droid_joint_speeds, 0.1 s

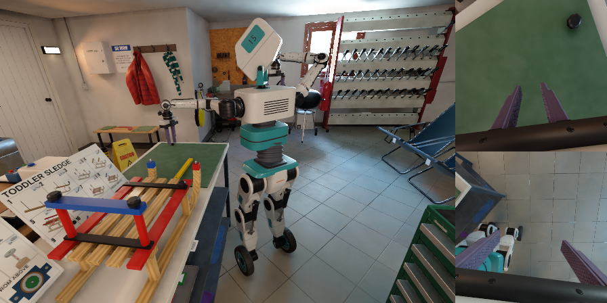R joints -3 131 33 110 -41 97 -143, 321 -300 367, 0 0 -100, 0 -100 0, 128. L joints 86 -11 86 89 -86 -94 -45, 439 486 100, -1 -1 -100, 54 -84 0, 40. Torso joints 389. Base. Camera -947 746 602, 82 -41 -40, -46 -89 -4

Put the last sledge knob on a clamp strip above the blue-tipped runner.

[0.00, 0.00, 0.00, 0.01, -0.01, -0.01, 0.01, 0.00, -0.06, 0.26, 0.03, -1.21, 0.09, 0.10, 1.01, 0.69, 0.005, 0.000, 0.000, 0.00]
